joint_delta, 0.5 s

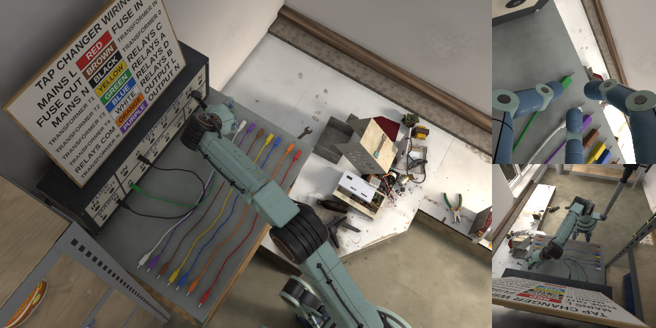R joints 16 32 56 -41 65 141, 633 -328 59, 9 -69 -72, -81 -47 35, 25, tips 0 -21 146, 18 10 146, -18 11 146. Torso joints 20. Base. Camera 298 244 1246, 16 -36 -92, -84 -54 7

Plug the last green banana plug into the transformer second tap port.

R518513547488428512500t500500500i499500500m501500500
